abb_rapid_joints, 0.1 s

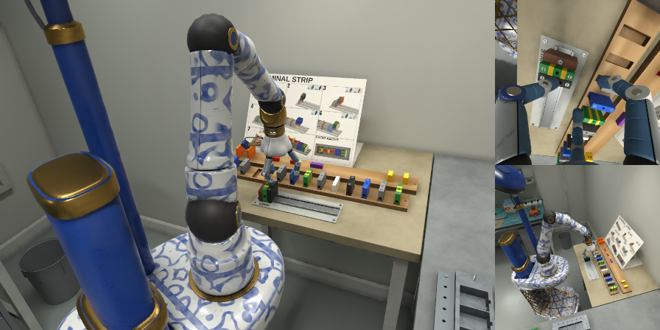R joints -38 18 -15 120 6 40 9, 417 159 68, 5 1 -100, 98 17 5, 67, tips 0 -40 144, 37 22 147, -36 21 146. Torso joints 481. Base. Camera -259 -495 675, 56 65 -51, 72 -68 -9
MoveAbsJ [-38.0,18.1,-15.4,119.9,6.2,40.3,9.1], vmax, fine, tool0;
g_MoveTo 66.8;
Set_thumb [0.0,-39.7,144.3];
Set_index [36.8,21.6,146.6];
Set_middle [-36.2,20.9,146.3];
Set_torso [480.8];
Set_base [0.0,0.0,0.0];

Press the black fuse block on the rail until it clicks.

MoveAbsJ [-38.5,18.8,-15.5,121.4,5.9,36.5,9.8], vmax, fine, tool0;
g_MoveTo 69.2;
Set_thumb [0.0,-42.9,147.6];
Set_index [37.1,21.2,146.6];
Set_middle [-36.4,21.0,146.3];
Set_torso [479.2];
Set_base [0.2,0.1,0.0];
